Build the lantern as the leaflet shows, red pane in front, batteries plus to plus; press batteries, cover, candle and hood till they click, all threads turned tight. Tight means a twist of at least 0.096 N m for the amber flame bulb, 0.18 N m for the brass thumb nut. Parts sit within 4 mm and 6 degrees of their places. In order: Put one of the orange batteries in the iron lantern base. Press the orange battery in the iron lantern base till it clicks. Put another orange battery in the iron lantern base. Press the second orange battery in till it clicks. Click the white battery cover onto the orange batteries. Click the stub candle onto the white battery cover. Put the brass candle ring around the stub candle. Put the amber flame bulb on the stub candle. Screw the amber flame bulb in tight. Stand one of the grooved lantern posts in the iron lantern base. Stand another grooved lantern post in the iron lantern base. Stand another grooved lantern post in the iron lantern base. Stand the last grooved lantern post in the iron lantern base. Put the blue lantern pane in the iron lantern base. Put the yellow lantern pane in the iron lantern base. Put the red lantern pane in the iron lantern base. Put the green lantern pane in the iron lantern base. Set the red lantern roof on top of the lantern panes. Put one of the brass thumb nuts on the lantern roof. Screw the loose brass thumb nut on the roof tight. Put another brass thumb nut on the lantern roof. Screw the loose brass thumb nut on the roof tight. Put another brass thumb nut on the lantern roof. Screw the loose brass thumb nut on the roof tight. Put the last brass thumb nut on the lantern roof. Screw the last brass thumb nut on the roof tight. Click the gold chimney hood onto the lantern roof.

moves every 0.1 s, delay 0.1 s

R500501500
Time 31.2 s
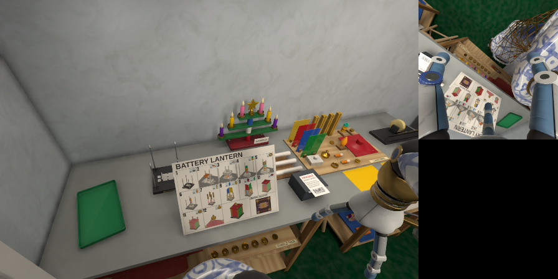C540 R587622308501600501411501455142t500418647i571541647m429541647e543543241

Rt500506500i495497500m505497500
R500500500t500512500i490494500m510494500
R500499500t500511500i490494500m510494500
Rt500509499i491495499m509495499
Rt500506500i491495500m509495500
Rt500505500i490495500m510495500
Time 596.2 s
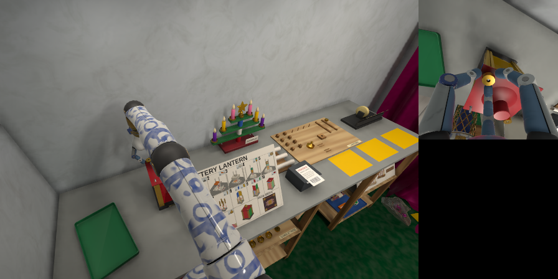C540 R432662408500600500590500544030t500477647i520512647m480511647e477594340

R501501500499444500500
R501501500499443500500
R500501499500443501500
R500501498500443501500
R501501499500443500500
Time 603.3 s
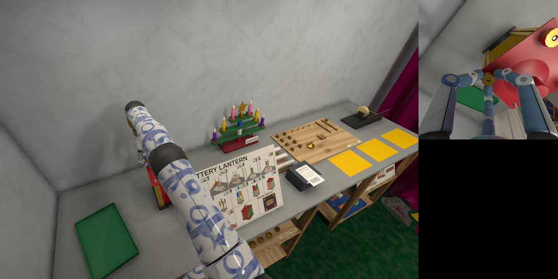C540 R433663409500600499573500432025t500480646i518511646m481511646e475595340

Ri502501500
Rt500499500
Rt500499500
Rt500499500
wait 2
R500500500500487500500
R500500500500472500500
R500501499500458501500
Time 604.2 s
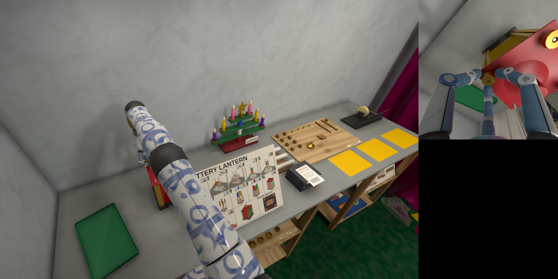C540 R433662409500600500578500437030t500477646i520512646m480512647e475595340

R500501499500449501500
R500501500500445500500
R500501500500444500500
R499501500500443501500
R500501499500443501500
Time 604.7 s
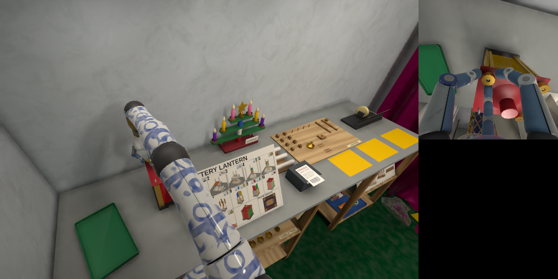C540 R432662409500600500594500534030t500477646i520512646m480512647e477594340

R500501499500444500500
R500501499499444500500
R500501499499443500500
R501501499500443500500
R501501499500443501500
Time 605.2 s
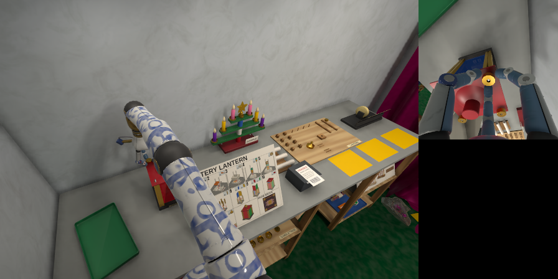C540 R432663408500600499528501596030t500477646i520512646m480512647e478594341

R501501499499444501500
R500501500500444500500
R500501500500444500500
R501500499500444500500
R502501500500443500500
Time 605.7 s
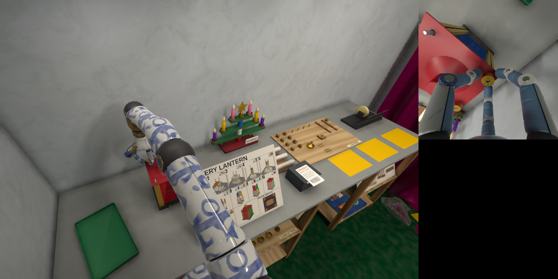C540 R433662408500600500431500572030t500477646i520512646m480512647e480593342

R501501500499443501500
R500501500499444501500e506504505
R500501500500443500500
R501501500500443500500
R500501500500444500500
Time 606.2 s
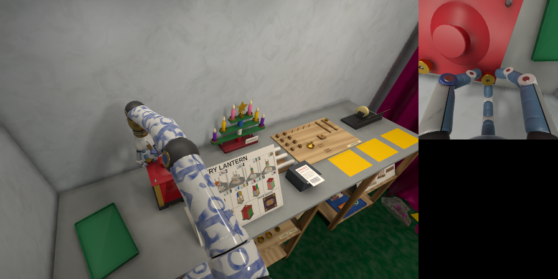C540 R433662408499600500403499475030t500477646i520512646m480512647e482594344

R500501501500444501500
R500501501500443501500
R500501500500445500500
R500501500500456500500
R500501500500470500500t500502500i498499500m502499500
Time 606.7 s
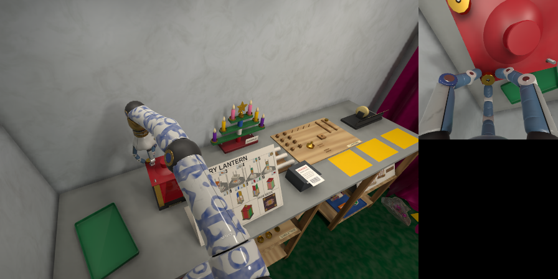C540 R433662408500600499472499404030t500477646i520512646m480512647e484595345

R500501500500484500500t500504500i496498500m504498500
Rt500504500
Rt500504500i496497500m504497500
Rt500502500i496497500m504497500
Rt500501500i500499500m501499500
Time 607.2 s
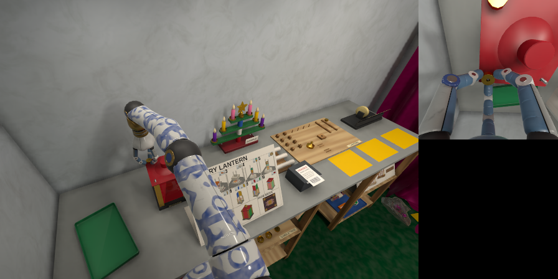C540 R433662409500600500501500400022t500481647i516510647m483510647e484596345

Rt500504498i495497497m506497497
Rt500509496i490494494m511494494
Rt500511495i486492493m514492492
Ri487492493
hold
Rm512492493
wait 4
R501500500500513500500
R501500500500528500500
R501501500500542500500
R501501499500551500500
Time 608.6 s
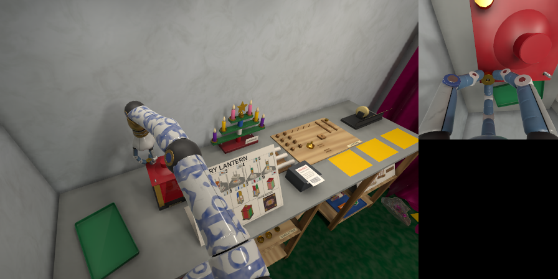C540 R433663408500600499481499402019t500482646i515509646m485509646e484596345

R501500499500556499500
R500500499500557499500
R500501499500557500500
R501501499500557500500
R501500499500556499500i489493494m512491493
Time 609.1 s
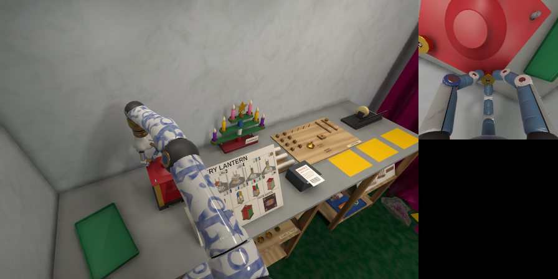C540 R433663408499600500407499464019t500482646i515509646m485509646e482594344

R500501499500556499500
R500501499500557500500
R500500499500557500500
R500501499500557499500
R500501499500557499500
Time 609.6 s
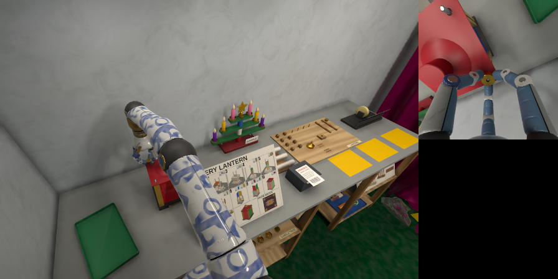C540 R433663408499600500422500562019t500483646i515509646m485510646e480594342

R500501499500556500500
R499501499500556500500
R499501499500556500500i489492494m511490493
R499501499500557499500e499502499
R500501499500557499500
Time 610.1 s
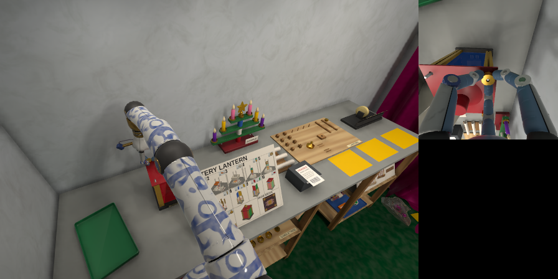C540 R433663408499600500515500599019t500483646i515509646m485509646e478594341

R500501500500557500500
R499501500501556500500
R499501500500556500500
R500501500500556500500
R500501500500557499500
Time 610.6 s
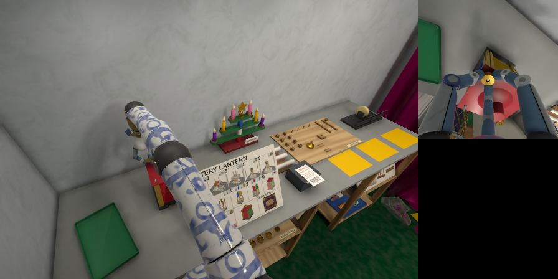C540 R433663409499600500593501536019t500483646i515509646m484509646e477594341

R500501500500557499500
R500501500500555499500
R500500500501544500500
R500501500501531500500t500508496i492494495m509492495
R500501500500516500500t500503499i497498499m503497499
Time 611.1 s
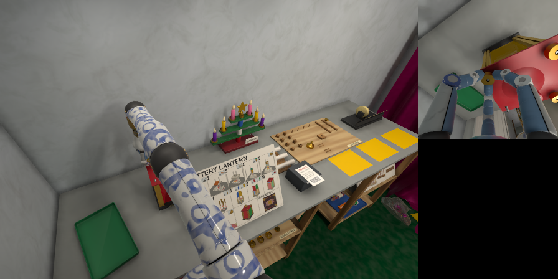C540 R433663409499600500579500439019t500483646i515509646m484509646e475594339

Rt500499500i501500500m499500500
Ri501500500m499500500
Rt500498500i501501500m498500500
R500501500t500498500i502501500m498501500
Rt500497500
Rt500498500
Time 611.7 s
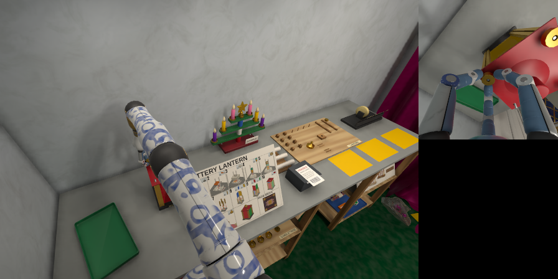C540 R433663409499600500573500432025t500480646i517511646m482511647e475594340

Ri501500500
Rt500499500i502500500m499500500
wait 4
R500501500500487500500
R500501500500472500500
R500501500500458500500
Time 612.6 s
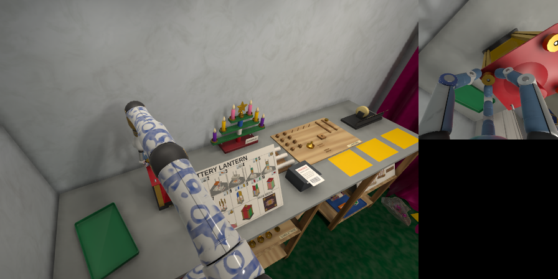C540 R433663409500600500582500442029t500477646i520511646m480511647e476594340

R500501500500449500500
R500501500500445501500
R499501500500444501500
R499501499500443500500
R500501499500443500500
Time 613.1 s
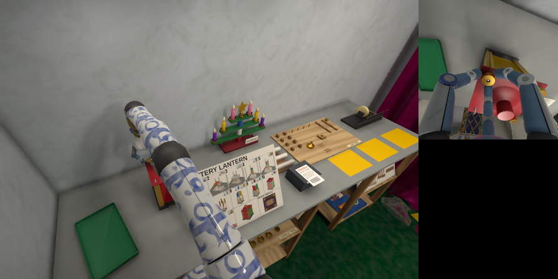C540 R432663409500600500594500534029t500477646i520511646m480511647e477594341

R500501499499444501500
R501501499499443501500
R500501499500443500500
R500501499500444500500
R501501500500444500500
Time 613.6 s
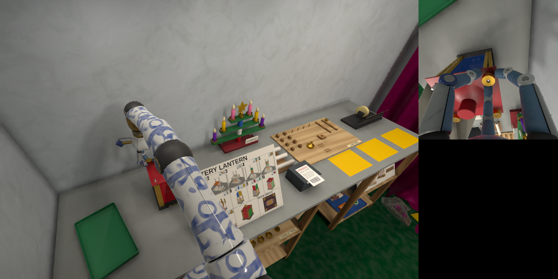C540 R432663408500600500517500599029t500477646i520511646m480511647e478594341

R501501500500444500500
R500500499499443500500
R500500499499443501500
R501502500499443501500
R502501500500444500500
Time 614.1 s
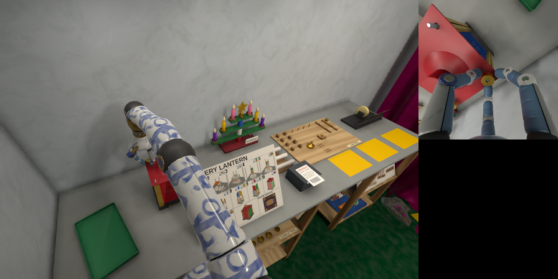C540 R433663408499600499423500564029t500477646i520511646m480511647e480594342

R501501500500444500500
R500501500500444501500
R501501500500443501500
R501501500500443500500
R500501500500443500500
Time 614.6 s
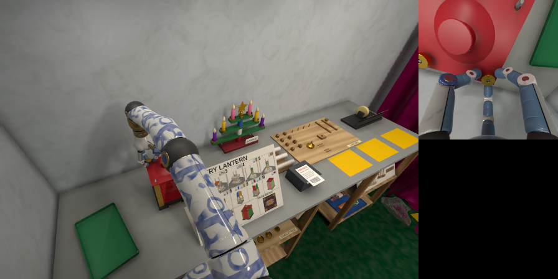C540 R433663408499600500406499465029t500477646i520511646m480511647e482594344

R500501501500444500500
R500501501500444500500
R500501500500446501500
R500501500500456501500
R500500500500469500500t500502500i498499500m503499500
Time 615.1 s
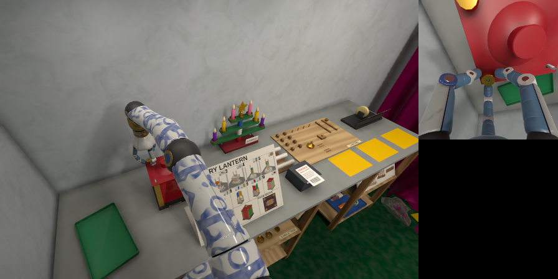C540 R433663409499600499480499402029t500477646i520511646m480511647e483595345

R500501500500484500500t500505500i496498500m505497500
hold
R501501500500499500500t500505500i496498500m505497500
Rt500499500i496498500m500500499
R500501500t500503498i497498498m506497497
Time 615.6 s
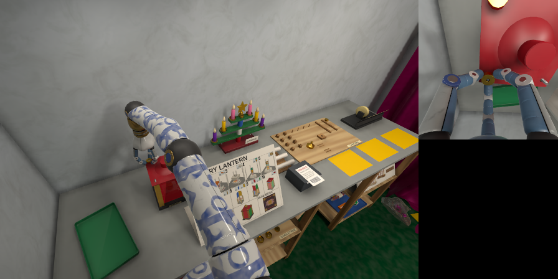C540 R433663409499600500501500400022t500482647i516510647m483510648e484595345

Rt500507496i492495495m511494494
Rt500508496i491495495m512493494
hold
Rt500507498m510493495
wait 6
R501501500500513500500t500510495i487492493m514490492
R501501500500527500500t500511495m515490492
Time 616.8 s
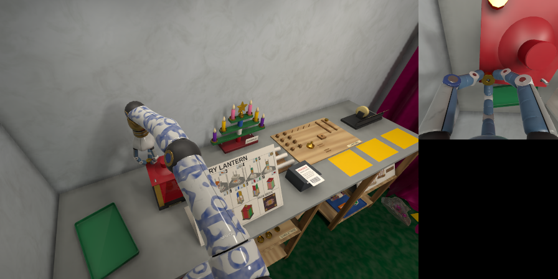C540 R433663409500600500501500400020t500483646i515509646m484510647e484596345

R500500499500540500500t500512494i485491491m516489490e501499501
R500500499500548499500t500513493i483490490m518488489
R501500499500552499500t500515492i481489488m520486487
R501500499500554500500t500516492i481488488m521486487
R500500499500554500500
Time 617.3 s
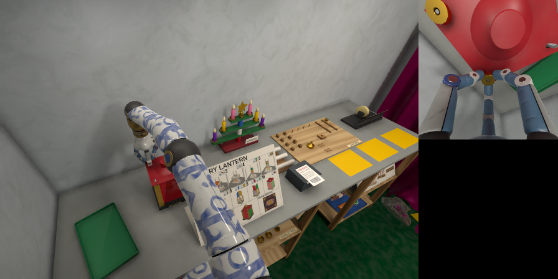C540 R433663408500600500426500433018t500483646i514509646m485509646e484594344

R500500499500553499500
R500500499500553499500
R500500499500554500500
R500500499500554500500
R500500499500553500500
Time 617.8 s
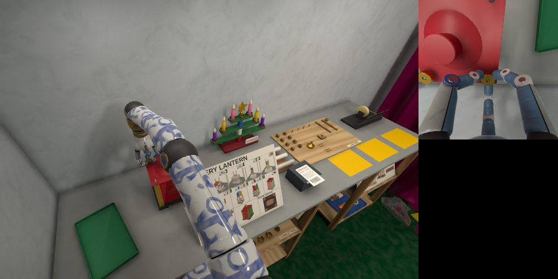C540 R433663408500600500403500525018t500483646i515509646m485509646e481594343

R500500499500553500500
R500500499500553499500m520485487
R499500499500554499500
R499501499500554500500
R499500499500553500500
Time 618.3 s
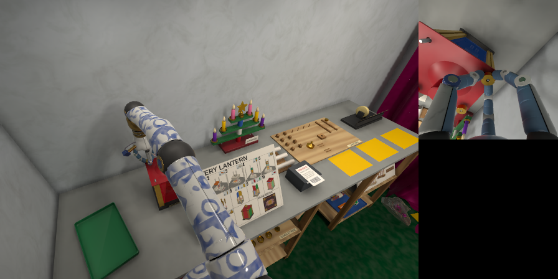C540 R433663408500600499459501591018t500483646i515509646m485509646e480595342

R499500499500552500500
R499501499501546500500
R499500499501539500500
R499500500500532500500
R499500500500527500500
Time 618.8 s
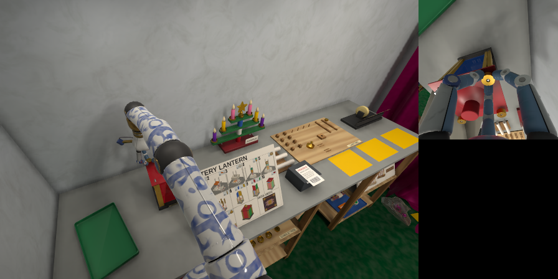C540 R433663408500600500544500590018t500483646i515509646m485509646e478594341

R499500499500525500500
R499500499500524500500
R499500500500524500500
R499500500500524500500m519484487
R499500500500524500500
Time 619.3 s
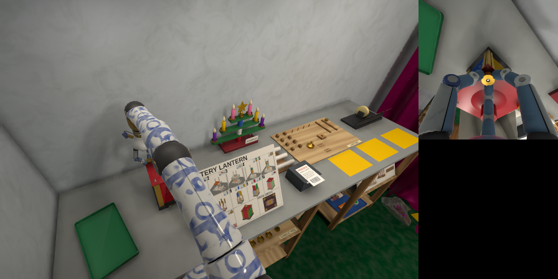C540 R433663408500600499581501559018t500483646i515508646m485510646e477595341

R499500500500524500500
R499500500501524500500
R499500500501524500500m518482487
R499500501500524500500
R499500501500524500500i479491488
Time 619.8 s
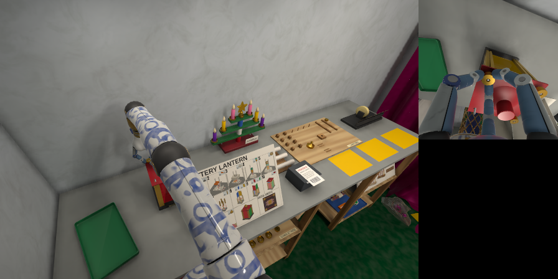C540 R433663409500600500598500519018t500483646i516507646m485510646e476594340

R499500501501524500500
R500500501501524500500
R501500501500518500500i478492488m519487488
R501500502500512500500
R501501502500509500500
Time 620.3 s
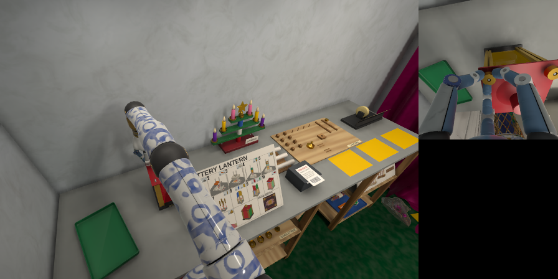C540 R433663408499600499598500478018t500484646i517507646m485506646e476594340

R501500502501508500500i476493487m518488488
R501500502501508500500
R501501502500508500500
R502501501500508500500
R502500501500509500500i475494487m518486488
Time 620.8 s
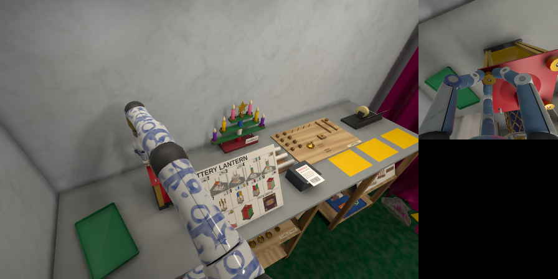C540 R432663408499600499593500464018t500484646i517506646m485508646e476595340

R502500501500509499500
R501501501500508499500i476496488
R501501500501508500500
R501500500500509500500i477498488
R501500500500515500500
